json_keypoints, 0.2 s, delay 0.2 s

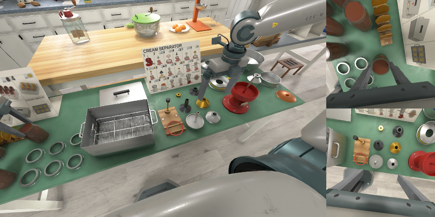R 421 -363 260, 0 0 -100, 0 -100 0, 128. L 620 528 116, 0 0 -100, 100 -7 0, 66. Base. Camera 125 -23 653, 58 -19 -79, -32 -95 0
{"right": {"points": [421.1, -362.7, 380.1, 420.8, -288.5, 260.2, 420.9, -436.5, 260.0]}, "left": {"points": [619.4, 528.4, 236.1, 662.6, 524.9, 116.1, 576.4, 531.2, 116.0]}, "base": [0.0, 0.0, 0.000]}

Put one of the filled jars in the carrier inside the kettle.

{"right": {"points": [421.8, -362.0, 380.1, 421.5, -287.7, 260.3, 421.6, -435.7, 260.0]}, "left": {"points": [619.0, 521.7, 288.4, 657.1, 518.5, 168.5, 581.3, 524.2, 168.4]}, "base": [-0.1, -0.1, 0.000]}
